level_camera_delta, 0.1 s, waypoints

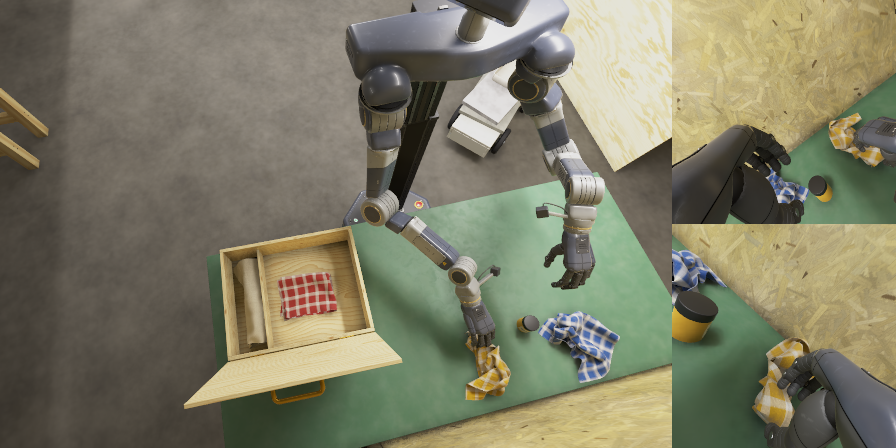R 439 1170 131, 11 96 -25, 40 -27 -88, 41, tips 15 19 124, 21 75 126, 4 75 125, -13 76 121, -28 78 109. L 578 947 253, -6 97 -22, -12 21 97, 43, tips 15 -18 124, 21 -75 126, 4 -76 125, -13 -76 122, -28 -78 109. Base. Camera 2060, 0 92 39, 100 0 0

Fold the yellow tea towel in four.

R501507499t500501500i500500500m500499500r500499500l500499500 L500500500500500500501t500500500i500500500m500501500r500501500l500500500 B500501500
